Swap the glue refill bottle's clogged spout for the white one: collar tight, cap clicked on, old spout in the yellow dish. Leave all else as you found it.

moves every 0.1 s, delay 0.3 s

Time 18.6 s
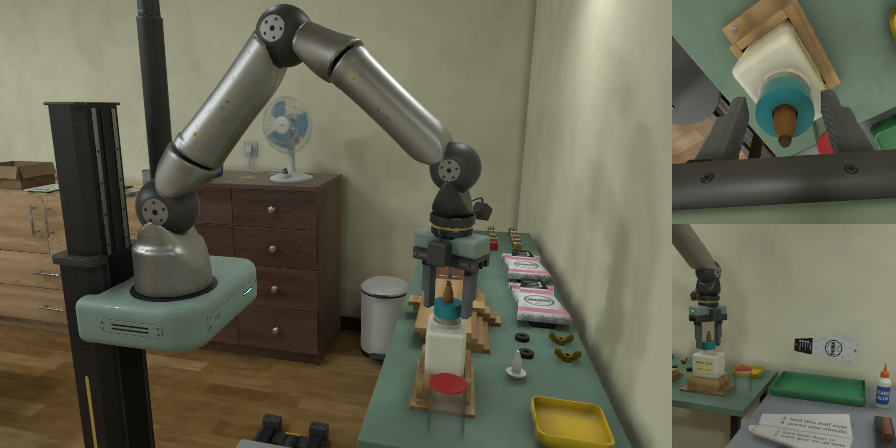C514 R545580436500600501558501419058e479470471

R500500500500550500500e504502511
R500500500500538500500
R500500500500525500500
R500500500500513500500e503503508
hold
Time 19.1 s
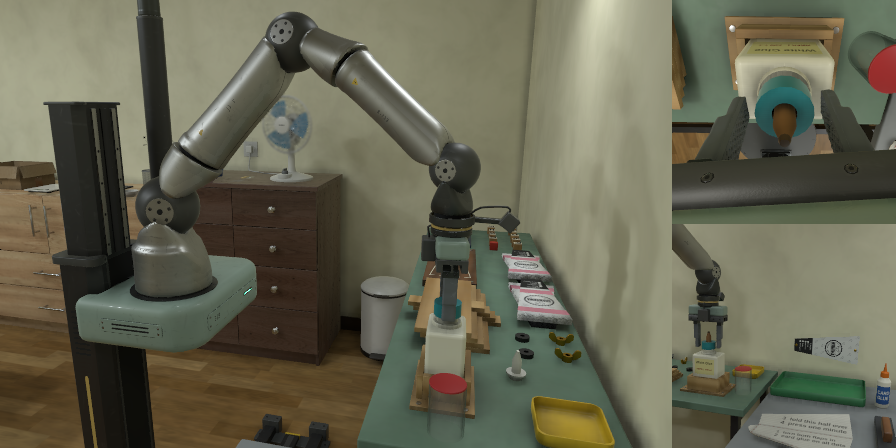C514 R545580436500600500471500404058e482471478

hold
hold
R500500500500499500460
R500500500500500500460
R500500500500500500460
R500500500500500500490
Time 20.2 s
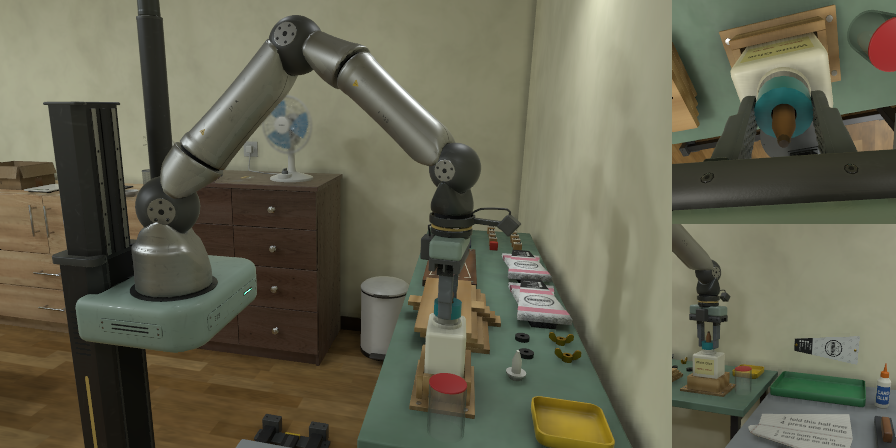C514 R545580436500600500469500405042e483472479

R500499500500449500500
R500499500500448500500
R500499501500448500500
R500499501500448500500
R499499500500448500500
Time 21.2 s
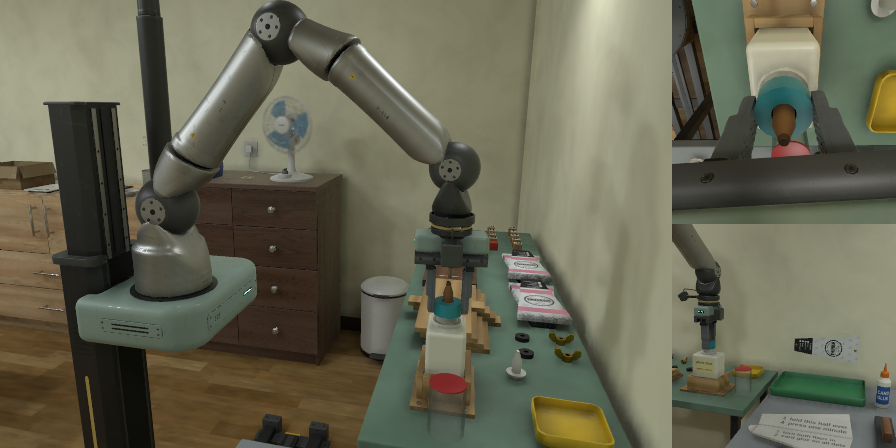C514 R545580436501600500600499501042e477469464

R499500500500448500500
R500500501500448501500
R500500501500449501500
R499500500500448500500
R499499500500448500500e494502482
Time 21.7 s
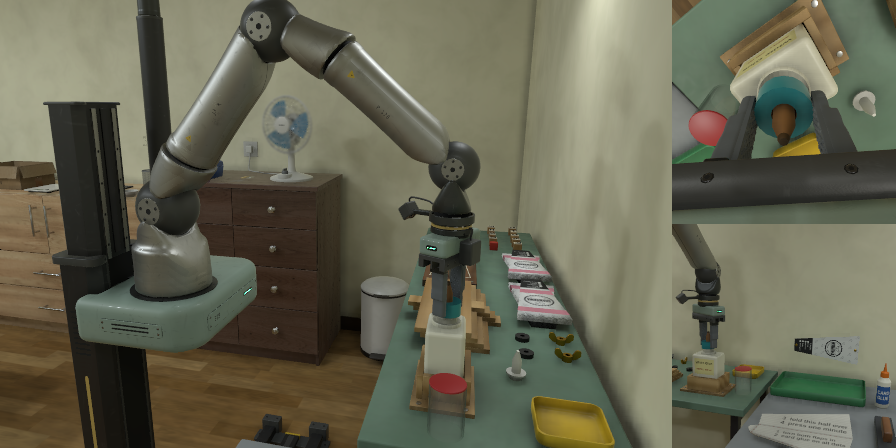C514 R545580436500600500553500585042e474469457

R499499500500448501500
R499500500500448501500
R499500500500448500500
R499499500500448500500
R499499500500448501500
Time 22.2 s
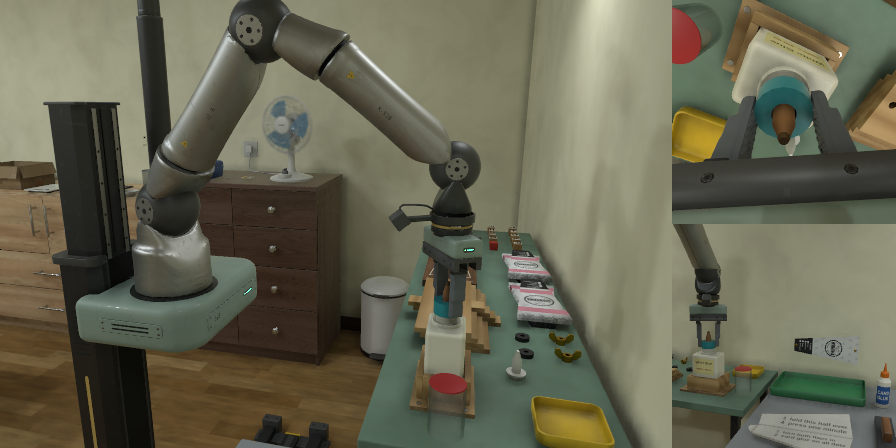C514 R545579436500600500457500590042e471470448

R500499500500448501500
R500499500500448500500
R499499500500448500500
R499499500500448500500
R500499500500448500500
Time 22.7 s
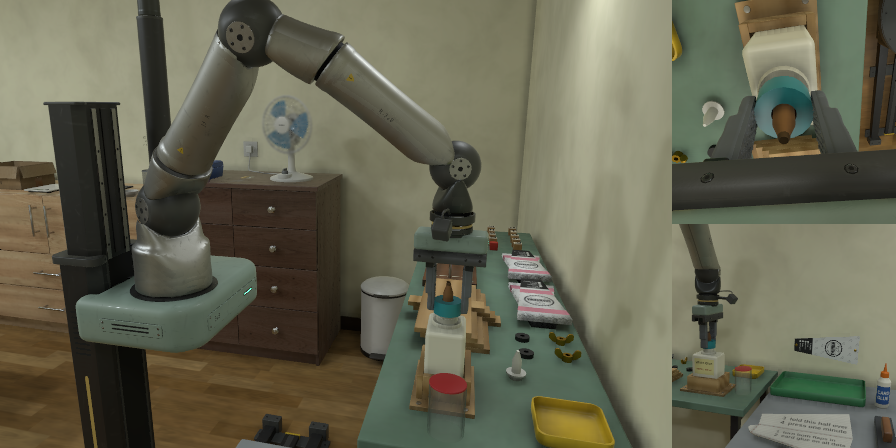C514 R545579436500600500400500502042e469472440

R500499500500448500500
R500499500500448500500
R500498500500451500500
R500498500500462500500e496509484
R500497500500475500500
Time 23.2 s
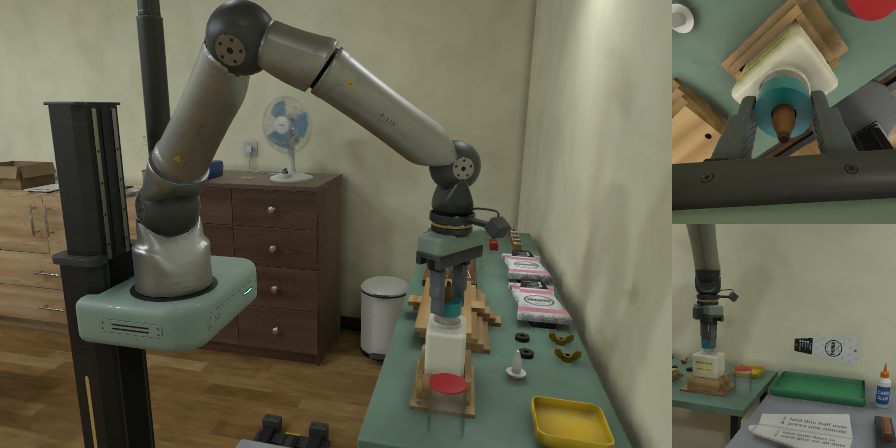C514 R545579436500600500436500423042e466476431

R500496500500487500500
R500494500
hold
hold
hold
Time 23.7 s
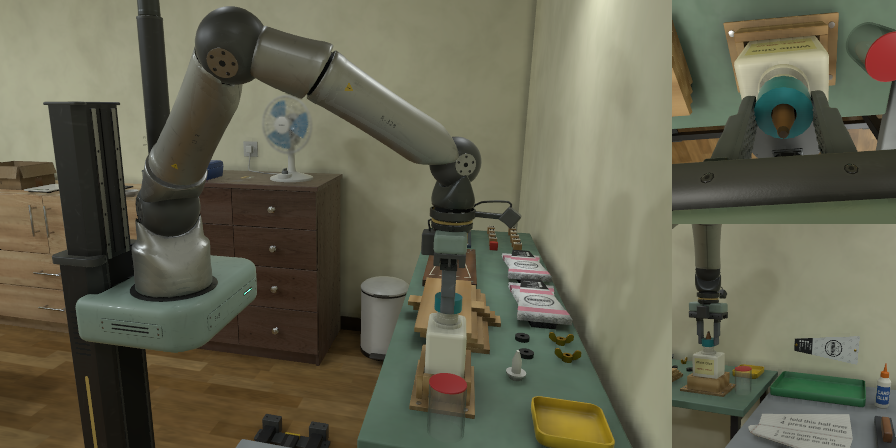C514 R545577436500600500474500403042e464478427

R500489500
R500478500
R500471500
R502470499500501500500
R510477495500506501500
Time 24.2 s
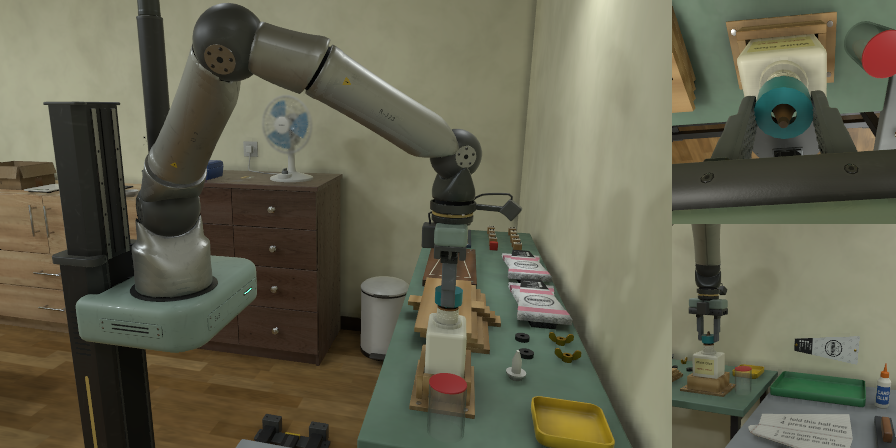C514 R545570436500600500474500404042e463476428

R520488491500513500500
R531504486500519500500
R537515484500523500500
R538524483500524500500
R533529485500521499500
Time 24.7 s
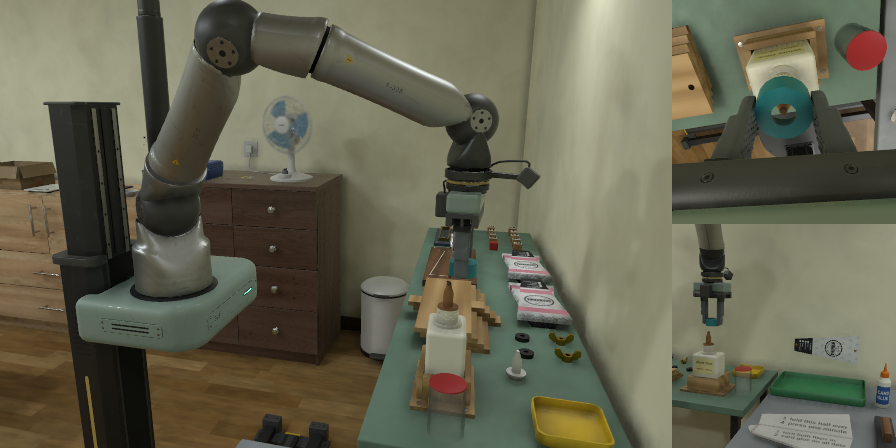C514 R555564431500600500452500412042e467478430

R523538489499514499500
R513546494499508500500
R505549498
R501550499500501499500
R500550500
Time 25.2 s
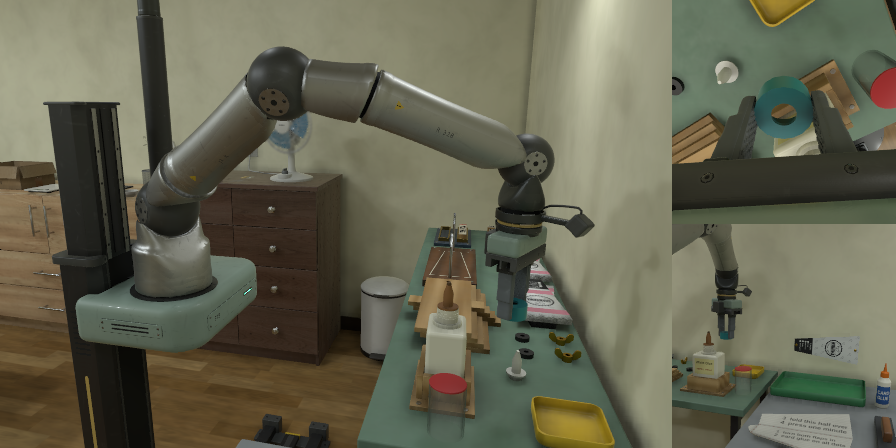C514 R568582425499600500430500429042e483494428

R500548500
R500540500
R500530500
R500520500
R500513500
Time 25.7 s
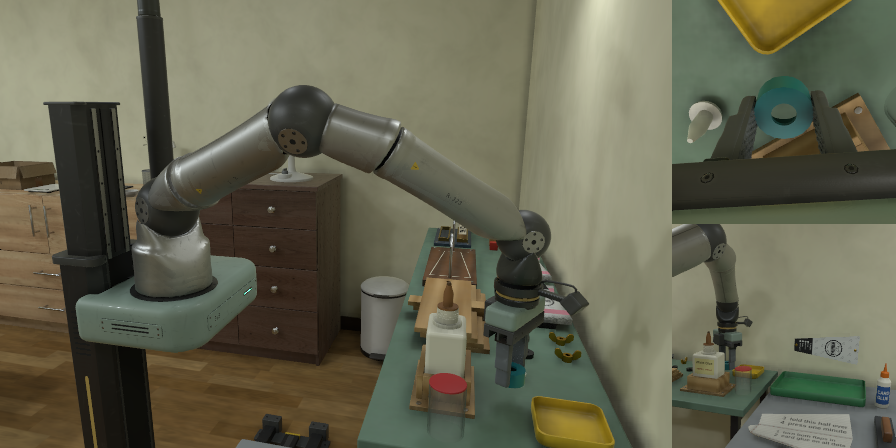C514 R568608425500600500429500430042e489506426

R500505500
R500501500
hold
R500501500
hold
hold
R500501500500500500524
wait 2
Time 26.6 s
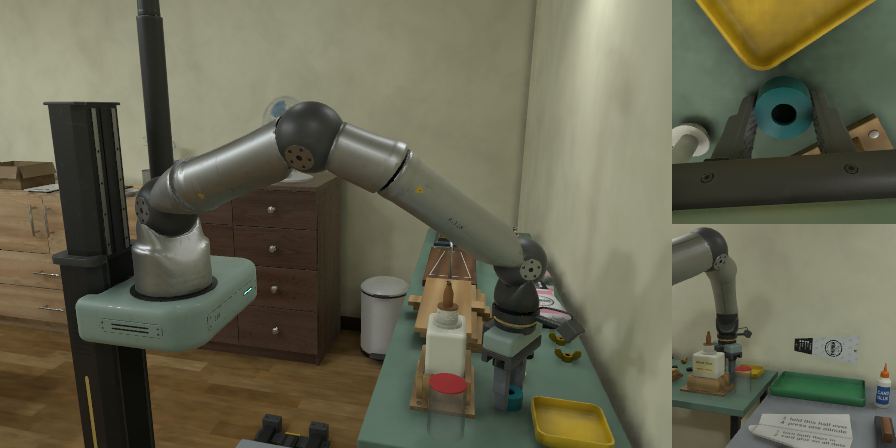C514 R568614425500600500429500430042e491509425

hold
R500494500
R500483500e495492498
R500472500
R500465499
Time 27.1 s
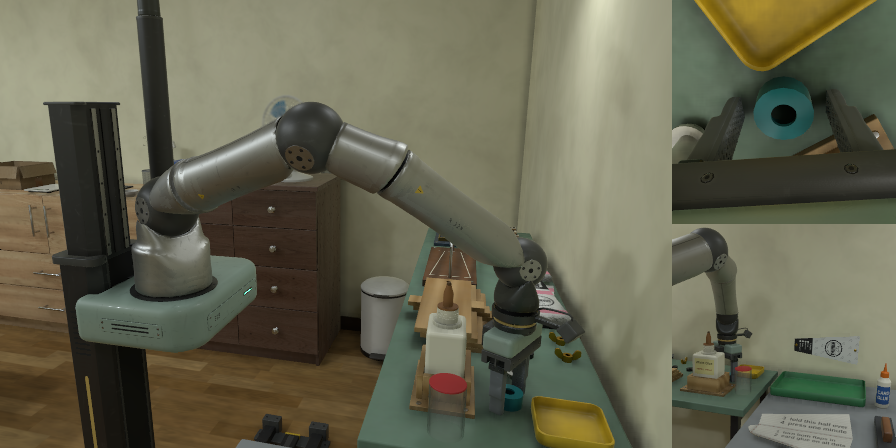C514 R568614425500600500429500430066e491509426

R499461501
R496459502
R490460504500501500474
R483461507500502500500
R477462511500503500500
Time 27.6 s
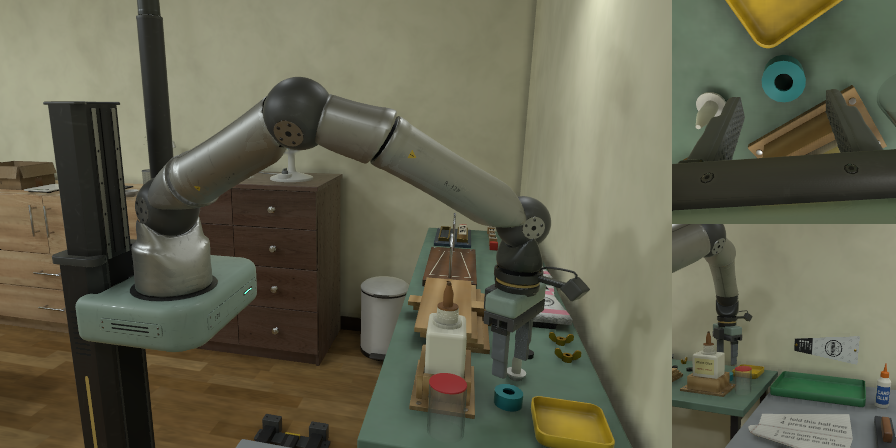C514 R567592425500600500429500430065e485498427

R473464513500503501500
R471464514500503501500
R470465513500503500500
R473473512501503500500
R479487510501502501500
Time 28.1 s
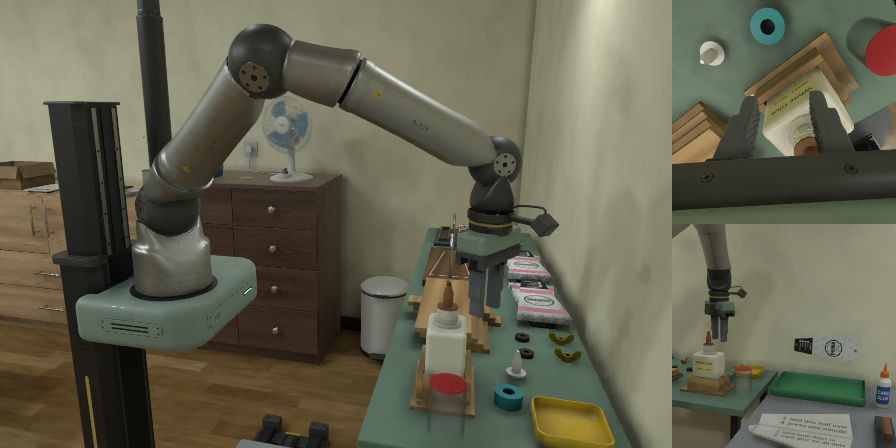C514 R555573431500600499426500433040e471479431

R487505506
R494521503500501500500
R499526500
R500521500
R500512500
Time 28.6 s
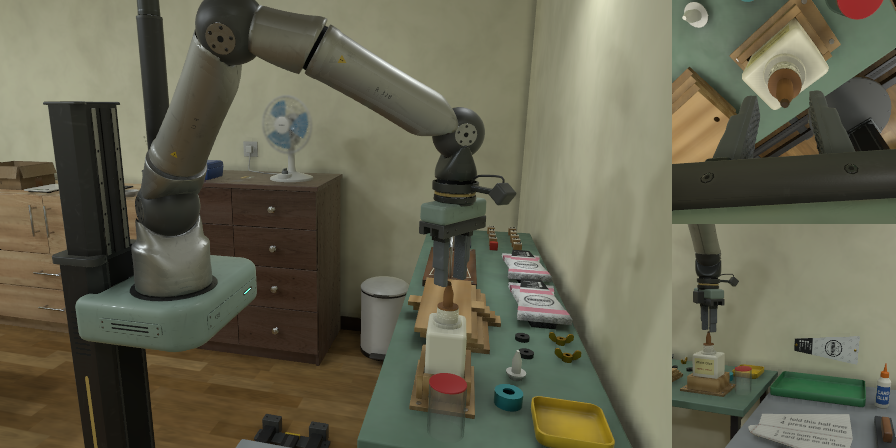C514 R545570436500600500423500436040e464472434

hold
hold
hold
R500500500500500500460
hold
hold
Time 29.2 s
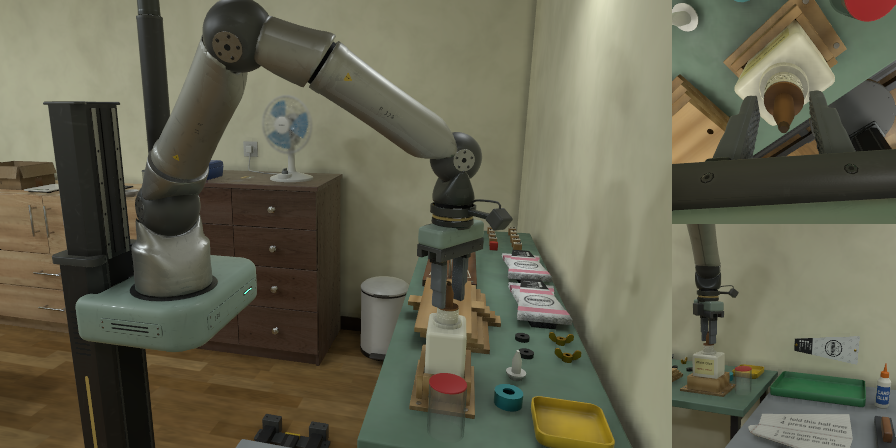C514 R545576436500600500423500436040e466474433

hold
R500496500
R500488500e496499499
R500482500
R500480499
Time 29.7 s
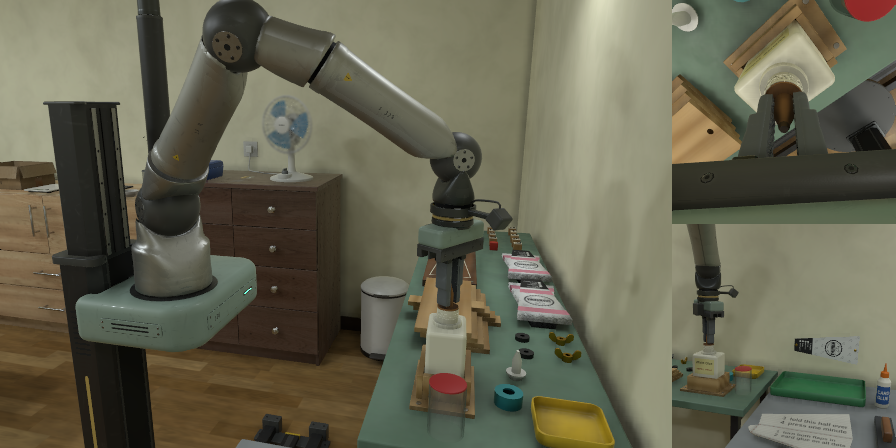C514 R545576436500600500423500436015e465474433

R505482497
R512486491
R520496485500501501500
R528509479500502500500
R534519475500503500500
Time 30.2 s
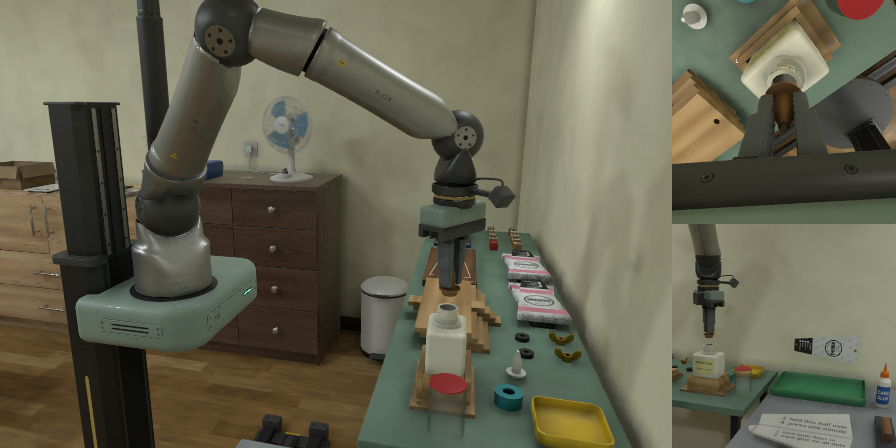C514 R547567435500600500423500436015e464473434

R535522474500503500500
R535523474500502499500
R535523473499502499500
R534525474499503500500
R532528477
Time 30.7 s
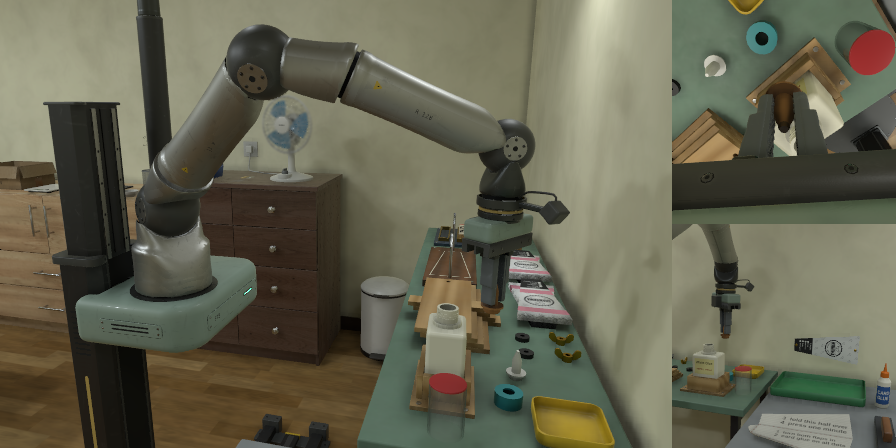C514 R563574422499600501420500439015e479490428

R526534481500502499500
R517540487
R509539493
R504530497
R501518500
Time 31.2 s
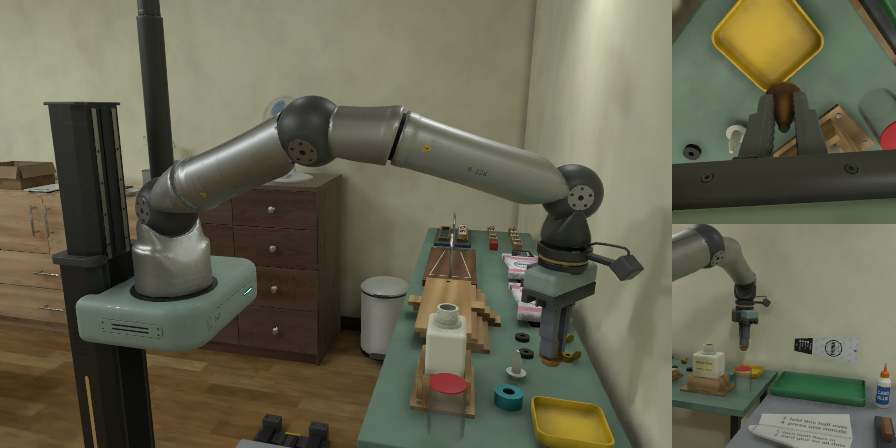C514 R579590409499600501418500443015e494513427

R500507500
hold
hold
R500500500
R500501500
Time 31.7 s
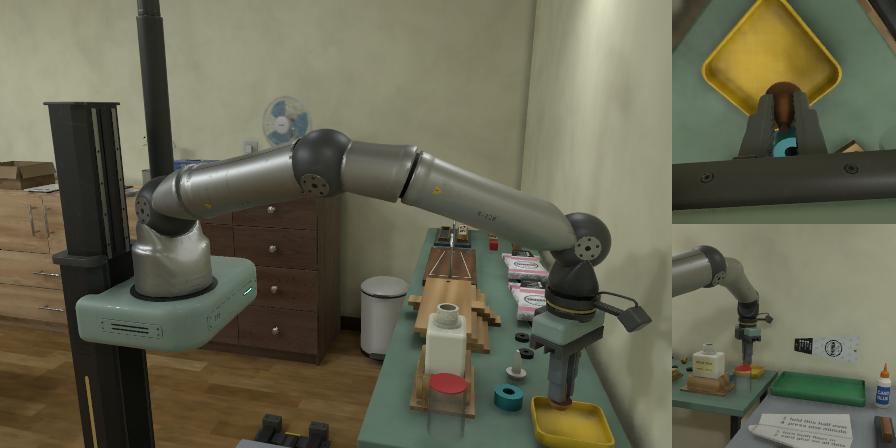C514 R581601408500600500418500443015e496518427

R500508500
R500515500
R500516500
R500514500
R500511501
R500508500
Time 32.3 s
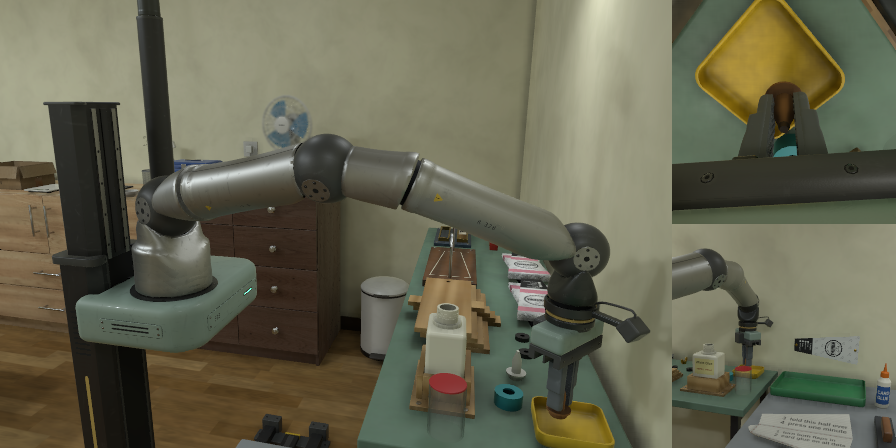C514 R581606408500600500418500443015e496521427

R500504500
hold
hold
R500501500500500500518
hold
hold
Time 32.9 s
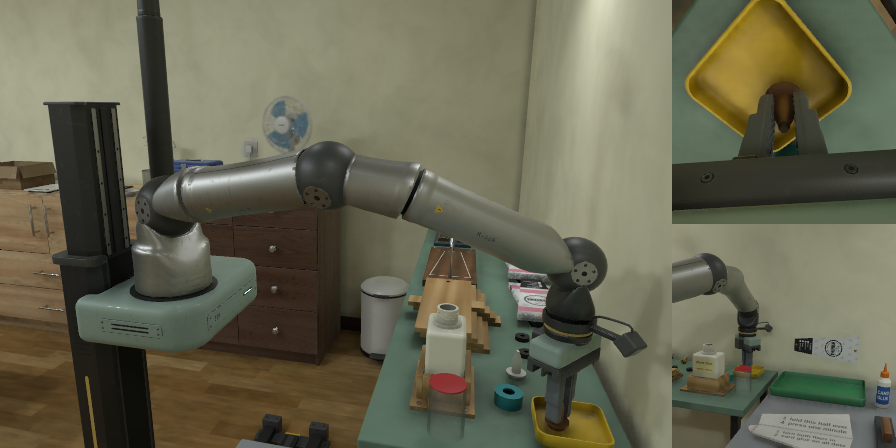C514 R581610408500600500418500443015e497523427

hold
R500494500
R500483500
R500472501
R500465503
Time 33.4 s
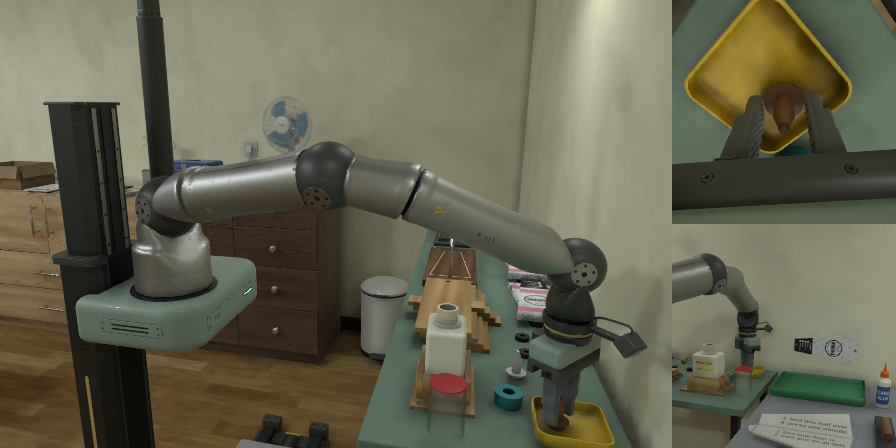C514 R581609408500600500418500443033e497522427

R499469512500498500512
R498479526500496500500
R498490538500495500500e497481507
R498500545500494501500e499486509
R498505548500493500500e502488512
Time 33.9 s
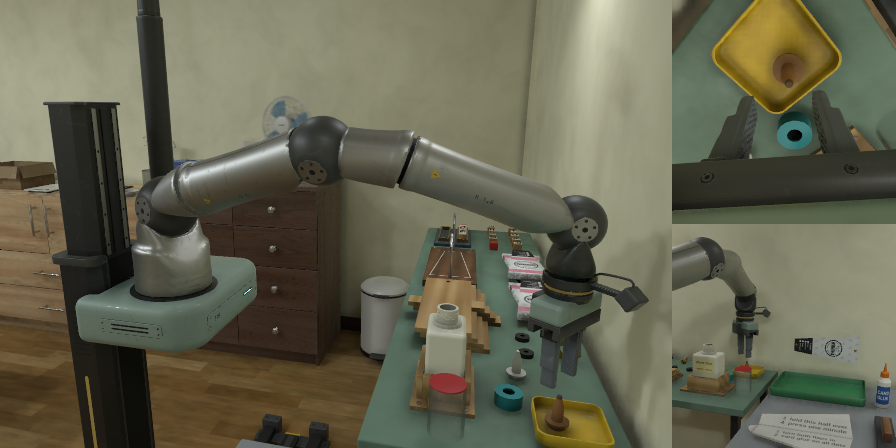C514 R580594414500600500420500441045e494511429

R497507549500493500500e503489514
R497505542500494500500e503492512
R498504530500496500500
R499502517500498500500
R500501507
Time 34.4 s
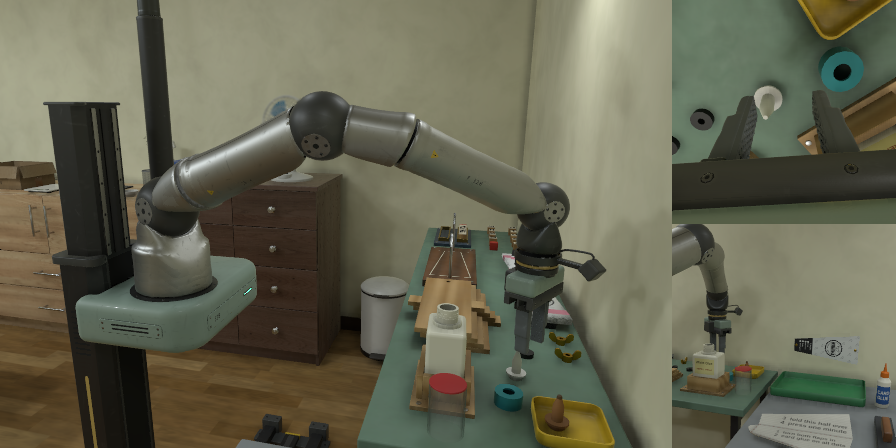C514 R580596439500600500427500431045e495505435

hold
hold
hold
R499509500
R499520500
R499527499
